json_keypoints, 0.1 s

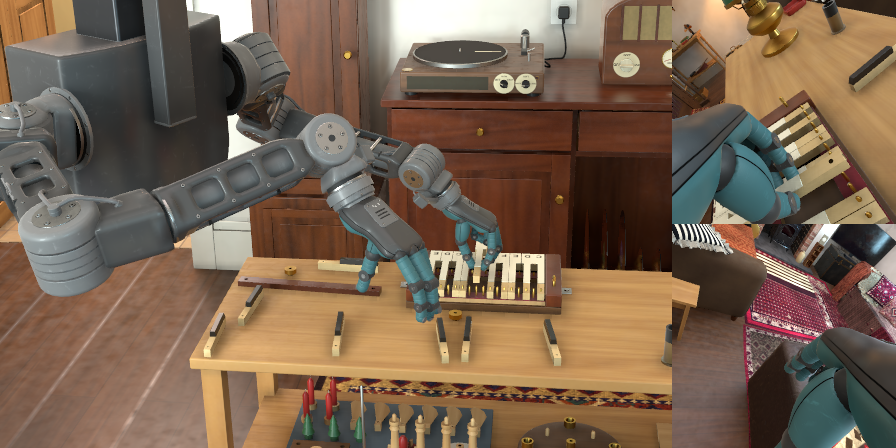R 588 -61 345, 0 0 -100, 100 0 0, 96, tips 15 -12 123, 21 106 124, 4 106 125, -13 107 122. L 299 575 73, 3 1 -100, -86 -52 -3, 8, tips 15 -36 124, 24 -58 125, 6 -59 125, -10 -43 55. Base. Camera 1409 -1121 1019, -60 69 -39, 76 64 -4
{"right": {"points": [587.6, -60.7, 464.8, 529.6, -60.7, 344.8, 645.6, -60.7, 344.8], "thumb": [14.9, -12.0, 123.1], "index": [21.1, 105.6, 124.2], "middle": [4.0, 106.3, 125.3], "ring": [-12.5, 106.7, 121.6]}, "left": {"points": [295.5, 573.6, 193.4, 287.1, 568.1, 73.1, 310.8, 582.4, 73.9], "thumb": [14.7, -35.8, 124.1], "index": [24.0, -58.2, 125.2], "middle": [5.7, -58.8, 124.7], "ring": [-9.9, -42.8, 55.2]}, "base": [0.0, 0.0, 0.000]}

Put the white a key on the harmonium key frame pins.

{"right": {"points": [587.6, -60.7, 464.9, 529.6, -60.7, 344.9, 645.6, -60.7, 344.9]}, "left": {"points": [298.3, 571.0, 189.4, 291.4, 569.4, 69.2, 308.4, 579.8, 69.7], "thumb": [16.7, -50.2, 119.3], "index": [22.7, -51.9, 123.0], "middle": [5.9, -53.4, 122.4], "ring": [-9.9, -42.4, 55.4]}}
